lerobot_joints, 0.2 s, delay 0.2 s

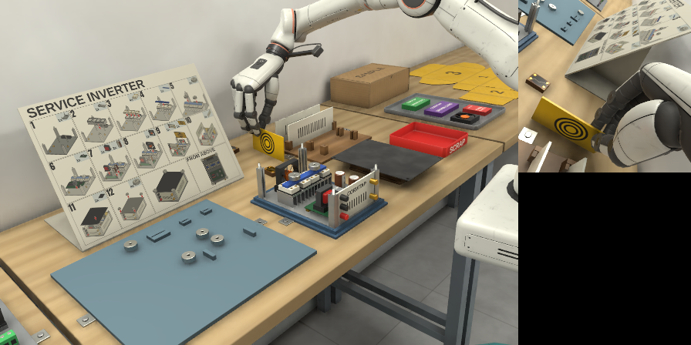R joints 10 52 57 19 90 -129, 767 39 61, 2 12 -99, 21 97 12, 0, tips 22 57 176, 33 75 178, 9 75 177, -14 57 88, -30 57 79. Torso joints 485. Base. Camera -65 987 512, 60 -68 -42, -77 -63 -7
{"j1.pos": 10.3, "j2.pos": 52.1, "j3.pos": 57.0, "j4.pos": 19.4, "j5.pos": 89.7, "j6.pos": -128.7, "grip.pos": 0, "thumb_x.pos": 21.6, "thumb_y.pos": 56.7, "thumb_z.pos": 175.8, "index_x.pos": 33.3, "index_y.pos": 75.2, "index_z.pos": 177.5, "middle_x.pos": 8.8, "middle_y.pos": 75.4, "middle_z.pos": 177.1, "ring_x.pos": -13.8, "ring_y.pos": 57.2, "ring_z.pos": 87.5, "little_x.pos": -29.7, "little_y.pos": 57.1, "little_z.pos": 78.8, "t1.pos": 484.7, "forward.pos": 0.0, "left.pos": 0.0, "turn_left.pos": 0.0}

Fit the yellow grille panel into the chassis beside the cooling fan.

{"j1.pos": 10.2, "j2.pos": 51.0, "j3.pos": 55.8, "j4.pos": 18.1, "j5.pos": 91.8, "j6.pos": -127.8, "grip.pos": 0, "thumb_x.pos": 24.4, "thumb_y.pos": 79.0, "thumb_z.pos": 167.1, "index_x.pos": 31.3, "index_y.pos": 64.8, "index_z.pos": 173.0, "middle_x.pos": 7.8, "middle_y.pos": 64.5, "middle_z.pos": 172.2, "ring_x.pos": -13.7, "ring_y.pos": 58.2, "ring_z.pos": 82.4, "little_x.pos": -29.7, "little_y.pos": 57.9, "little_z.pos": 74.8, "t1.pos": 484.8, "forward.pos": -0.1, "left.pos": 0.1, "turn_left.pos": 0.0}
